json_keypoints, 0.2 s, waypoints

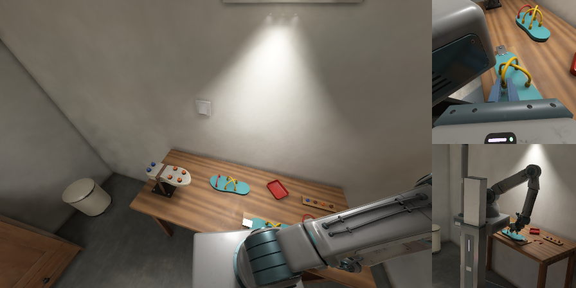R 158 -155 78, 43 63 -64, 82 -57 -1, 12. Base. Camera 5 144 826, 72 -5 -70, -7 -100 0
{"arm": {"points": [106.8, -231.3, 155.4, 145.0, -145.9, 78.5, 171.7, -164.4, 78.2]}, "base": [0.0, 0.0, 0.000]}

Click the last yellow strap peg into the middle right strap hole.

{"arm": {"points": [101.4, -236.1, 154.2, 144.7, -154.2, 77.4, 161.3, -165.6, 77.1]}}
